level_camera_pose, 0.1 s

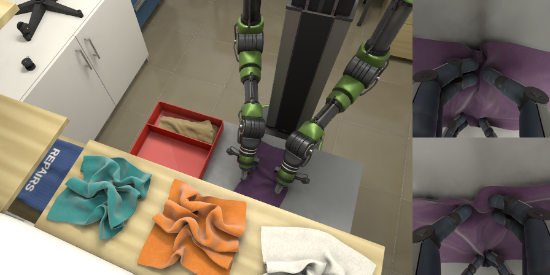R 82 1166 476, 9 99 -4, 41 0 91, 23, tips 0 -22 145, 12 17 145, -12 20 147. L 193 1168 420, -9 99 4, -41 -1 -91, 5, tips 0 10 141, 12 -12 143, -12 -12 144. Base. Camera 1183, -7 88 48, 100 8 0
R521791369509599496541500591023t500500500i500500500m500500500 L548792355491599504459499409005t500500500i500500500m500500500 B500500500

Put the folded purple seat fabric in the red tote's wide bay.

R521792369510599496541500591021t500505498i500499500m500496498 L548792355490599503459499409008t500503502i500499502m500500501
